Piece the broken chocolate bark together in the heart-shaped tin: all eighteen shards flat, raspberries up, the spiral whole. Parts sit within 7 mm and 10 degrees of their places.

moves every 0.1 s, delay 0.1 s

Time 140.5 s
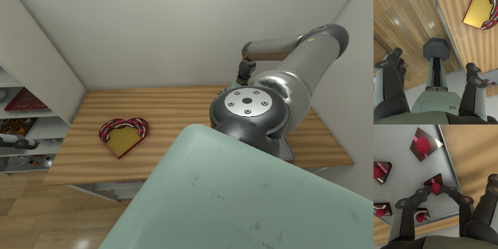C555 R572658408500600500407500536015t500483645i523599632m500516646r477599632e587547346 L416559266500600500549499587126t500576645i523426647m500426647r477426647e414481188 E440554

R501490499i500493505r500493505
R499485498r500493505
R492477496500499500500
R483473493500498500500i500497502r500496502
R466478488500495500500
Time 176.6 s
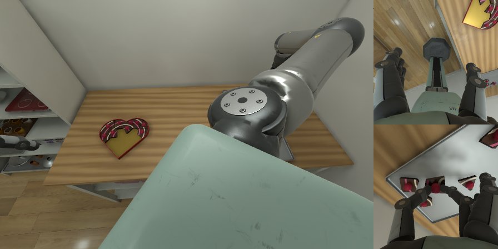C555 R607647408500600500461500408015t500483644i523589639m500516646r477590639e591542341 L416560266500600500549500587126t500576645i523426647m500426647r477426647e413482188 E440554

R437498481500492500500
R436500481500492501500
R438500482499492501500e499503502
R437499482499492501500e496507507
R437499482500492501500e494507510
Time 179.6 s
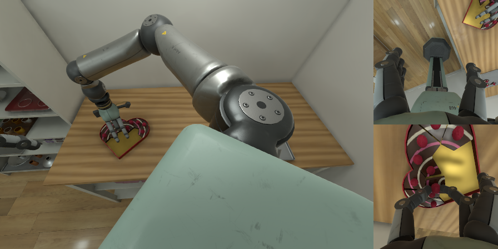C555 R412649353500600500545500410015t500483644i523586640m500516646r477587641e479547359 L417560266500600500549500587126t500576645i523426647m500426647r477426647e415482189 E440554

R500506499500500500500
hold
R501500499
hold
hold
hold
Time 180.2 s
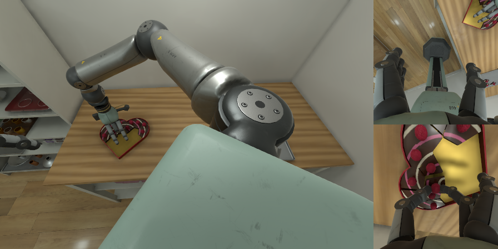C555 R410653353500600500545500411015t500483644i523586640m500516646r477587641e477549358 L417560266500600501549499587126t500576645i523426647m500426647r477426647e415482189 E440554

hold
hold
R502499500
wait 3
R500500499
R501502499
R501504499
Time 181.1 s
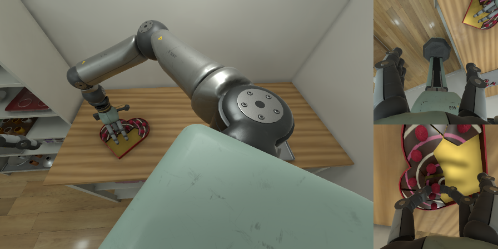C555 R410653353500600500545500411015t500483644i523586640m500516646r477587641e477549358 L417560266500600501549499587126t500576645i523426647m500426647r477426647e415482189 E440554

R501504499
R501504499
R501504499
R500504499
R499504500
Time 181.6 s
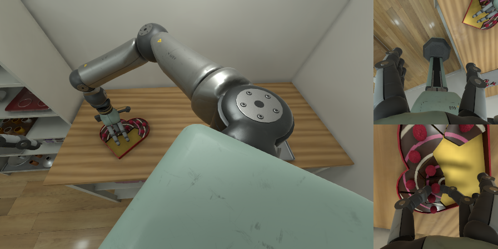C555 R410656353500600500545500411015t500483644i523586640m500516646r477587641e477551358 L417560266500600500549499587126t500576645i523426647m500426647r477426647e415482189 E440554

R499504501
R499503501
R499502501t500502500m500496499
R500501500t500501500m500499500
R501501499t500499500m500501500
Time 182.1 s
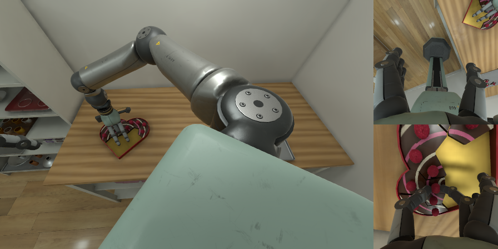C555 R410659354500600500545500411015t500482645i523586640m500516646r477587641e476553357 L417560266500600500549499587126t500576645i523426647m500426647r477426647e415482189 E440554

hold
Rt500499500m500501500
hold
hold
R500490499
R502481499t500499500m500501500
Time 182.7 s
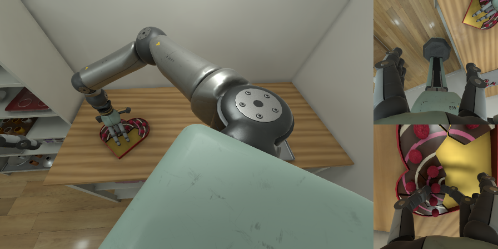C555 R410659354500600500545500411018t500481645i523586640m500517646r477587641e476553357 L417560266500600500549499587126t500576645i523426647m500426647r477426647e415482189 E440554

R513475498t500496500i500507496m500504500r500506496
R527474498500499500500i500509494m500504500r500511492
R544481498t500496500i500510494r500512491
R559491498500499499500i500508495m500502500r500510493
R566497497499498499500i500507495r500506495e554495520
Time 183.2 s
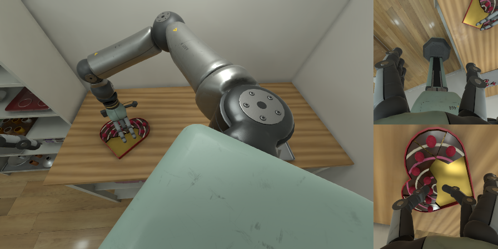C555 R424648354500600500546501411026t500477645i523596634m500521646r477597633e488546364 L417560266500600501549499587126t500576645i523426647m500426647r477426647e415482189 E440554

R566499497499498500500i500504496r500503497
R566500496
R567500495500498499500i500503497r500502499
R567499496i500504496
R566499496499498500500i500504496
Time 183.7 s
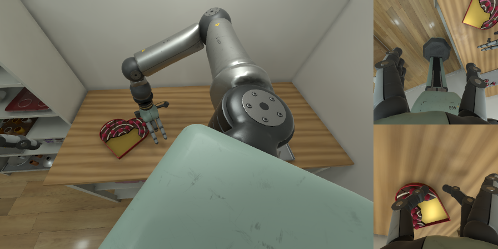C555 R460647353500600501549501413028t500476645i523599632m500522646r477603629e521547372 L417560266500600500549499587126t500576645i523426647m500426647r477426647e414482188 E440554

R567500496i500504496
R566500496499499499500i500504496
R565499496500498499500i500504496
R564500495500498500500
R565500494499499500500e570508459
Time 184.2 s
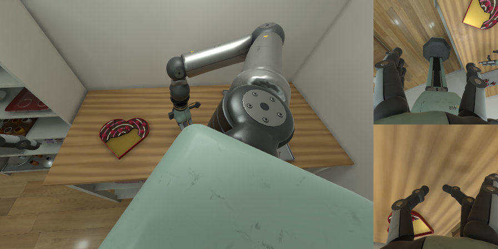C555 R496647352499600500552500414028t500476645i523599633m500522646r477603629e560553365 L417560266500600500549499587126t500576645i523426647m500426647r477426647e414482188 E440554

R565500495499499500500e564495453
R567500496500499500500i500504496e558477448 Le501500502
R566499497500499500500e548465446
R566498498500498500500e541467442
R564499497e533476441
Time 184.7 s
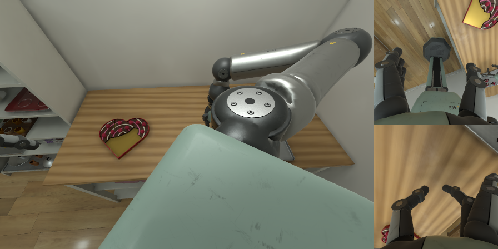C555 R528647351500600499553500415028t500476645i523598633m500522646r477603629e594546338 L416560266500600500549499587126t500576645i523426647m500426647r477426647e414482189 E440554

R565500496500499500500i500504496e528481440
R565500496500498500500e522486441
R565500496500498501500e513482449
R564500496e502466466
R565499497501499500500i500504496e491452485
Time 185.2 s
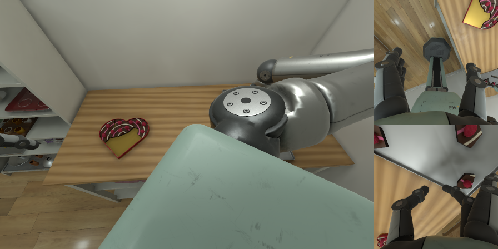C555 R568647351499600499556500417028t500476645i523598633m500522646r477603629e607535307 L416560266500600500549499587126t500576645i523426647m500426647r477426647e414482189 E440554

R565499498501498500500e484452499
R565499497e481458510
R561499497e481469519
R552501498501499500500i500504496e485482521
R543504498e489492521
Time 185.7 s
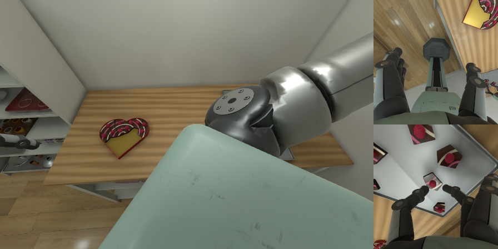C555 R602648350500600499558500419028t500476645i523598634m500522646r477603629e600513307 L416560266500600501549499587126t500576645i523426647m500426647r477426647e414482189 E440554

R529507498e493500520
R520508498500499499500e495504517
R510507499e498506511
R504506499i500504496
hold
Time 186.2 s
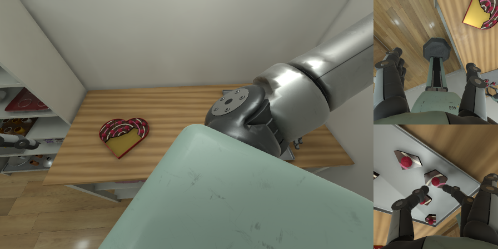C555 R614651350500600500560500420028t500476645i523597634m500522646r477603629e596512316 L416560266500600500549499587126t500576645i523426647m500426647r477426647e414482189 E440554

hold
hold
Ri500504497
hold
hold
Ri500504496
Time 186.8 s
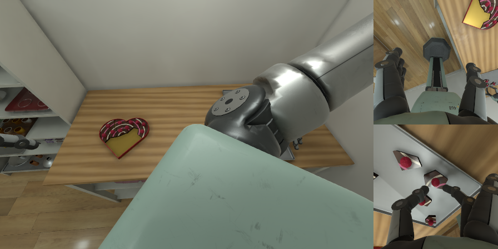C555 R614652350500600500560500420028t500476645i523599632m500522646r477603629e596513317 L416560266500600500549499587126t500576645i523426647m500426647r477426647e414482189 E440554

hold
R499500498i500504497
Ri500502498
Ri500503497
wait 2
R501502500
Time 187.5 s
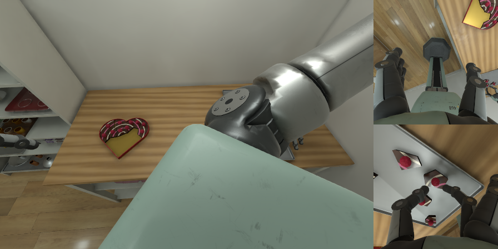C555 R614652350500600500560500420028t500476645i523602629m500522646r477603629e596513317 L416560266500600500549499587126t500576645i523426647m500426647r477426647e414482189 E440554

R502506501
R501510501
R501511501t500501500m500499500
R501509499t500505500m500495500
R500506499
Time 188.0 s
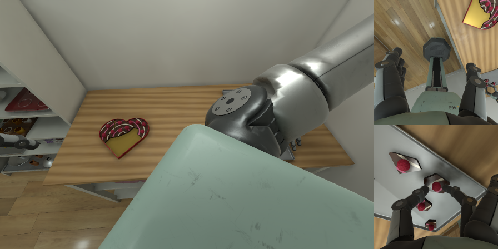C555 R614657350500600500560500420027t500477645i523603629m500521646r477603629e597516319 L416560266500600500549499587126t500576645i523426647m500426647r477426647e414482189 E440554

R500503499t500505500m500495500
Rt500505500m500495500
R500500499t500505500m500495500
Rt500501500m500499500
Rt500503499i500498502m500494498r500498501
Ri500494505m500493497r500495504
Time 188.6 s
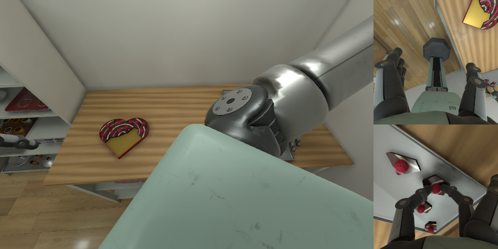C555 R615658350500600500559500420016t500483645i523603629m500516647r477603629e598518319 L416560266500600501549499587126t500576645i523426647m500426647r477426647e414482189 E440554

Rt500505498i500494505m500492497r500494505
R500498499i500494505r500494505
R500496499i500494505r500494505
R501491499i500493505r500493505
R499485499
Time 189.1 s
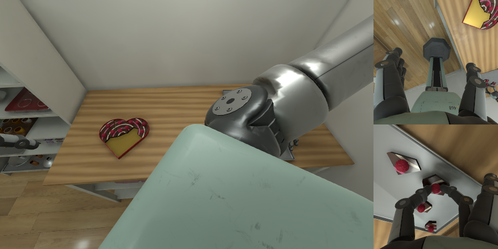C555 R614657350500600500560500420014t500483645i523594636m500515646r477594636e597517319 L416560266500600500549500587126t500576645i523426647m500426647r477426647e414482189 E440554

R492477499500501500500
R482472499500503500500i500498501r500497502e488474496
R465477499500505500500i500497501r500497502e478472511
R449487500500507500500e477478516
R440495501500509500500e485488511
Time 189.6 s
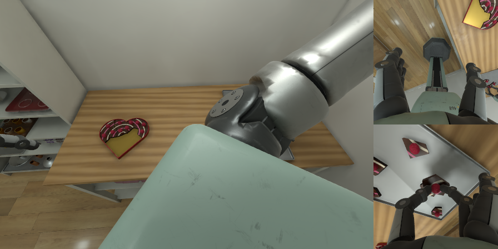C555 R603647351500600500555499416014t500483645i523587640m500515646r477588640e591506320 L416560266500600501549499587126t500576645i523426647m500426647r477426647e413482189 E440554

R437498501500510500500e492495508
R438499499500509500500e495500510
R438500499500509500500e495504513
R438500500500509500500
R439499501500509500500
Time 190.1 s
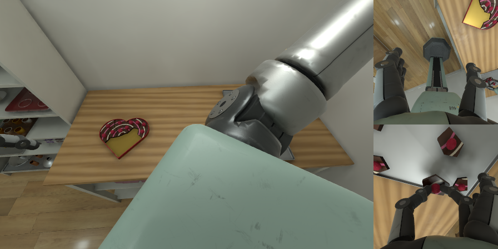C555 R569646351501600500539499408014t500483645i523587640m500515646r477588640e585503325 L416560266500600500549500587126t500576645i523426647m500426647r477426647e414482189 E440554

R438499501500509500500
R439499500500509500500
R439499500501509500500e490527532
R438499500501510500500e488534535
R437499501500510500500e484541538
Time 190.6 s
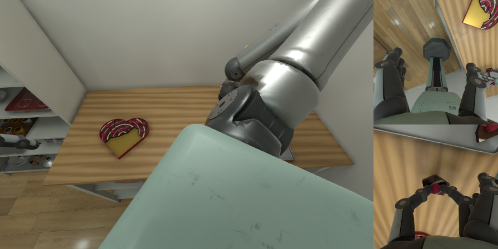C555 R535646351500600500523500403014t500483645i523587640m500515646r477588640e581512340 L416560266500600500549500587126t500576645i523426647m500426647r477426647e414482189 E440554

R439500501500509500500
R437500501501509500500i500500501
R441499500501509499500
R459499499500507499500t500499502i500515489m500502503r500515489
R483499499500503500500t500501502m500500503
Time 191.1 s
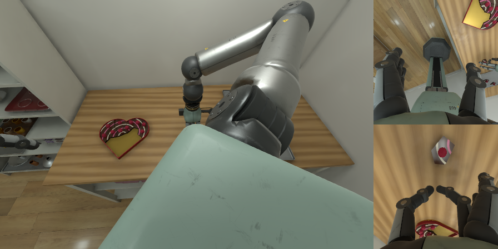C555 R502646351500600499506499400004t500487643i523588640m500509644r477588640e569540360 L416560266500600500549500587126t500576645i523426647m500426647r477426647e414482188 E440554

Rt500502502m500499502
Rt500504500m500495500
R502499498500499500500t500498500m500504500
R504501498500496501500t500493500m500508500
R509503497500491502500t500490500m500512500
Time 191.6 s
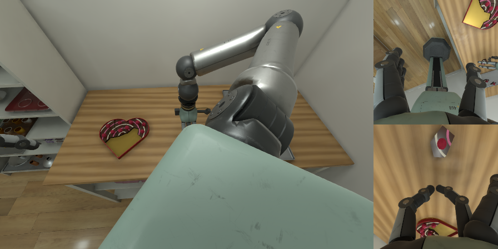C555 R500646351500600499506499400004t500488645i523602629m500509647r477602630e566545362 L417560266500600501549499587126t500576645i523426647m500426647r477426647e414482189 E440554

R516505496500485503500t500490500m500511500
R521506494499480504500
R524508493498477505500
R525508494498476506500
R522507495499479505500
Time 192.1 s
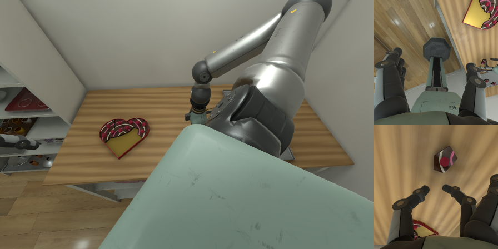C555 R510650349494600497539499408027t500477645i523602629m500522647r477602630e571532357 L417560266500600500549499587126t500576645i523426647m500426647r477426647e414482189 E440554

R518506496499483504500
R513504496499487503500
R509502497499491502500
R506501497499494501500
R504500498499496500500
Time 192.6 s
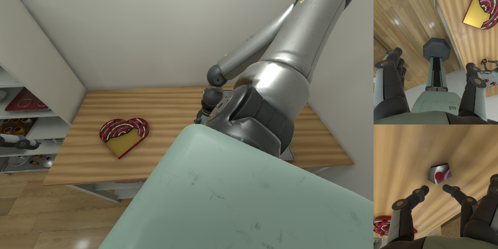C555 R518653347490599493562501421028t500477645i523602629m500522647r477602630e574524352 L416560266500600500549499587126t500576645i523426647m500426647r477426647e414482189 E440554

R502500498
hold
hold
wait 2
R504499500
R508499501500499500500
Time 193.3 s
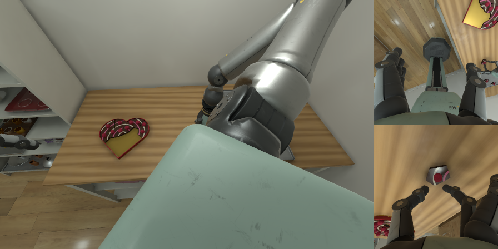C555 R518653347490599492564500423028t500477645i523602629m500522647r477602630e574524352 L416560266500600500549499587126t500576645i523426647m500426647r477426647e414482189 E440554

R509500501
R506500499501499500500
hold
R501499499
hold
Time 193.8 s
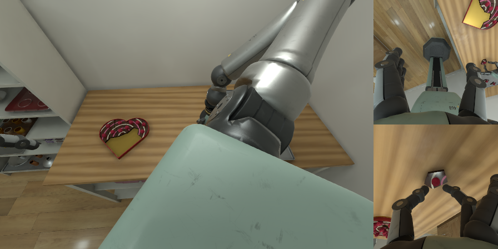C555 R521653348491599493565500424028t500477645i523602629m500522647r477602630e575522351 L416560266500600500549499587126t500576645i523426647m500426647r477426647e414482189 E440554

hold
R500499499
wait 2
R500503499
R500507499
R500510499
R500511499t500502500m500498500
R501509499t500506500m500494500
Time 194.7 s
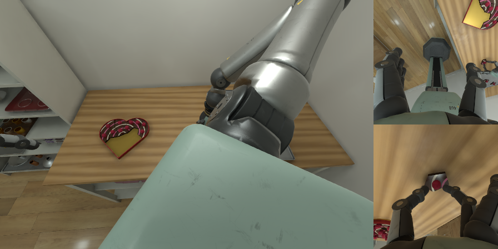C555 R521657348491599493565500424028t500477645i523602629m500522647r477602630e574525352 L416560266500600500549499587126t500576645i523426647m500426647r477426647e414482189 E440554

R501506498
R501503498t500505500m500494500
R500501499t500505500m500494500
Rt500505500m500499500
Rt500501500m500497499
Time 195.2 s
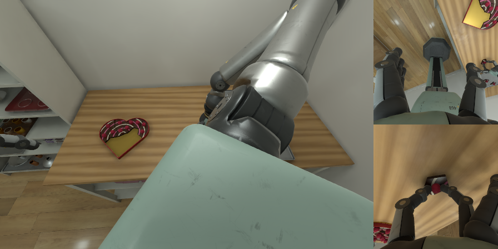C555 R521660348491599493565501424016t500483645i523602629m500516648r477602630e573527354 L416560266500600501549499587126t500576645i523426647m500426647r477426647e414482189 E440554

Rt500503498i500498502m500492497r500499501
Rt500504498i500496503m500490496r500496503
Ri500495504r500494505
R501498498i500494505m500491497r500494505
R501496498i500495504m500492498r500494505
R500491498i500495504r500495504
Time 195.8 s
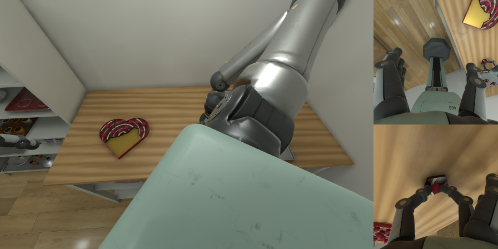C555 R521659348491599493565500424014t500483645i523596634m500515647r477596635e573527354 L416560266500600500549500587126t500576645i523426647m500426647r477426647e414482189 E440554

R498485499500501500500i500494504r500498501
R492476500500505500500i500494504m500492497
R483470500500510500500i500494504
R465476500500519500500r500497502
R448485501500528499500r500495503
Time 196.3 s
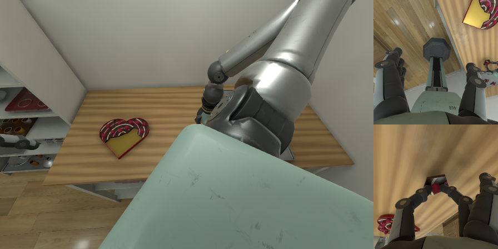C555 R516648348490599494556500417014t500483645i523588640m500515647r477593637e575522351 L416560266500600500549499587126t500576645i523426647m500426647r477426647e414482189 E440554

R439494502500533499500
R436498503501535500500r500496502
R437500501501535500500
R440499500501534499500
R453498499501527499500e453559514
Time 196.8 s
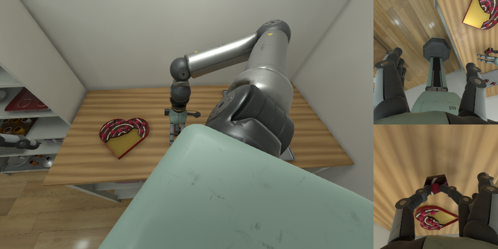C555 R486646349487599499503500400014t500483645i523587641m500515647r477587640e563551364 L416560266500600500549500587126t500576645i523426647m500426647r477426647e414482188 E440554

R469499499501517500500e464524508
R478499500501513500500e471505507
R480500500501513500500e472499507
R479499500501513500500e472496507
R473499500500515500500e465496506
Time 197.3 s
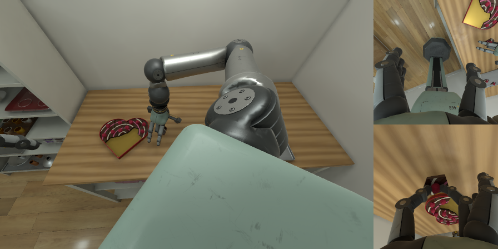C555 R466646350488599505465500406014t500483645i523587641m500515647r477587640e543566369 L417560266500600501549499587126t500576645i523426647m500426647r477426647e414482189 E440554

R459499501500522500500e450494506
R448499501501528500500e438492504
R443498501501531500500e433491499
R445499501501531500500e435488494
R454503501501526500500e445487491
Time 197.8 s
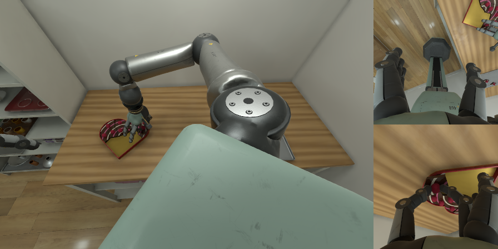C555 R441646350492599509426500432014t500483645i523587641m500515647r477587640e516562371 L417560266500600500549500587126t500576645i523426647m500426647r477426647e415482188 E440554

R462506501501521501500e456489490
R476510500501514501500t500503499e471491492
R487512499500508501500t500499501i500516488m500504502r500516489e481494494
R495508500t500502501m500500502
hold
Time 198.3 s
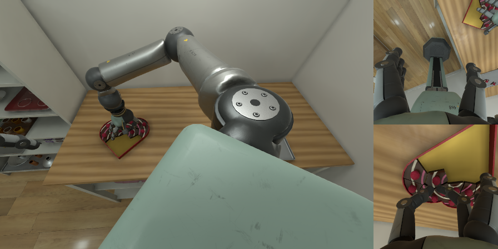C555 R426651351495599511410500457005t500487644i523594636m500509645r477595635e495557367 L417560266500600500549500587126t500576645i523426647m500426647r477426647e415482189 E440554

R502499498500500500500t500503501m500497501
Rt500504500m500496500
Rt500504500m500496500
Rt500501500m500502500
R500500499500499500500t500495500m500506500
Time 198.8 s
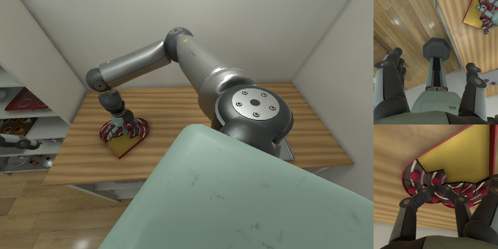C555 R426651351495599511410500457000t500491645i523602629m500506647r477602630e495557367 L417560266500600500549499587126t500576645i523426647m500426647r477426647e415482189 E440554

R500501500500497500500t500492500m500509500e497498499
R500501499500496500500t500489500m500511500e496493499
R500500499t500489500m500511500e496492499
R500499499501499500500
Rm500504500
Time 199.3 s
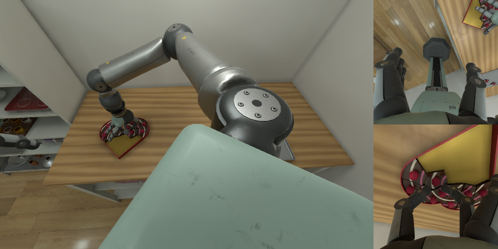C555 R426652351494599511412500453022t500480645i523602629m500519647r477602630e494554367 L417560266500600500549499587126t500576645i523426647m500426647r477426647e415482189 E440554

hold
hold
hold
R501503500500499500500
R500507500
R500510500
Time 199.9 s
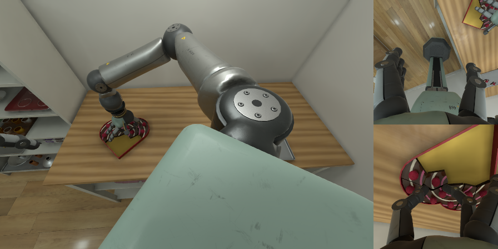C555 R426653351494599511412500452028t500476645i523602629m500522647r477602630e494554367 L417560266500600500549499587126t500576645i523426647m500426647r477426647e415482189 E440554

R501511499t500502500m500498500
R501509499t500505500m500495500
R500506499m500495500
R500503499t500505500m500495500
Rt500505500m500495500
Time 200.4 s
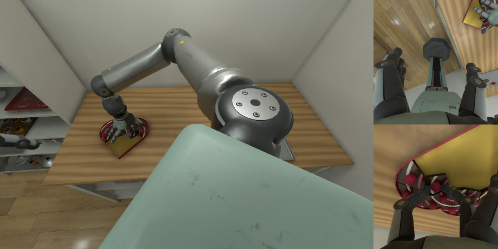C555 R426658351494599511412500452020t500480645i523602629m500518647r477602630e493557366 L417560266500600500549499587126t500576645i523426647m500426647r477426647e415482188 E440554

R501500499t500505500m500495500
Rt500501499m500498499
Rt500504498i500497503m500493497r500498501
Ri500495504r500496504
Ri500494505r500494505
R501499498t500504499i500494505r500494505
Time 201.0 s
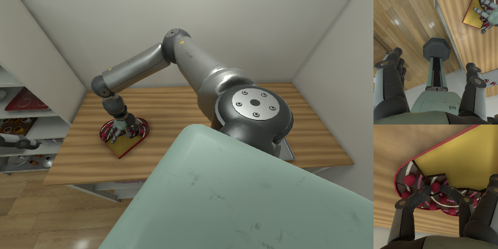C555 R426659352494599511412500452015t500483645i523600631m500515646r477600631e493557366 L417560266500600501549499587126t500576645i523426647m500426647r477426647e415482189 E440554

R501498499i500494505r500494505
R500498500500501500500i500493505
R500498501500502500500
R500498502500502500500i500496502r500499500
R500499502500503500500t500503499i500498501m500495499
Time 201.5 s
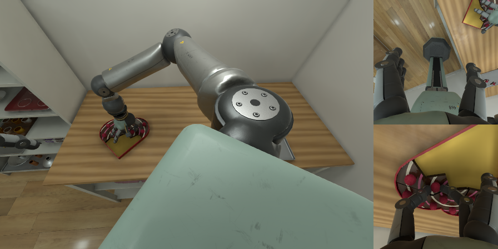C555 R426658352495599511412500453015t500483645i523591638m500515646r477593637e493557366 L417560266500600500549499587126t500576645i523426647m500426647r477426647e415482188 E440554

Rt500501500i500501500m500498500r500501499
R500500499t500499500i500503499m500501500r500503498
hold
Rt500499500
Rt500499500m500501500
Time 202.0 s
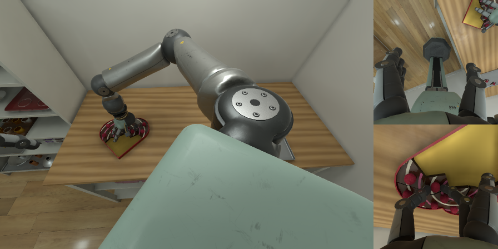C555 R426658353495599511410500456017t500482645i523592638m500516647r477591638e493558366 L417560266500600500549499587126t500576645i523426647m500426647r477426647e415482189 E440554

Rt500498500m500502500
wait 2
R501491499
R503483500t500498500m500502500
R512476504500502501500t500497500i500502498m500504500r500504497e511485505
R524473508501505501500i500507494r500505496e522478509
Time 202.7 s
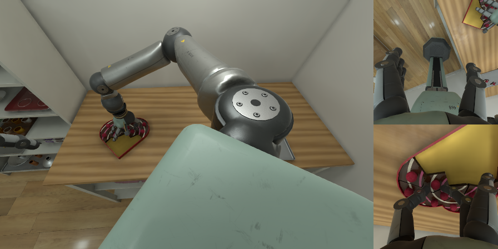C555 R426655353495599511410500456021t500479645i523592638m500518646r477593637e494556366 L417560266500600500549499587126t500576645i523426647m500426647r477426647e415482188 E440554

R541480514501509500500t500498500i500508493r500507494e536483511 Le499501502
R555491519501513500500r500504496e549494511
R560497522501514500500i500506495r500504497e555501509
R562499523501514500500r500507494e560503505
R561499523501514500500r500506495e561502500
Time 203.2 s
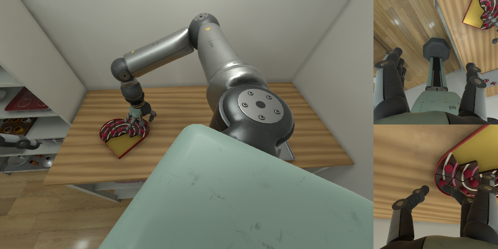C555 R449647362496599514404500473027t500477645i523595636m500522646r477597634e517550372 L417560266500600501549499587126t500576645i523426647m500426647r477426647e415482189 E440554

R561499522501514500500
R561499521501513500500
R560500521501513499500
R559500521501514499500
R561500523501514500500
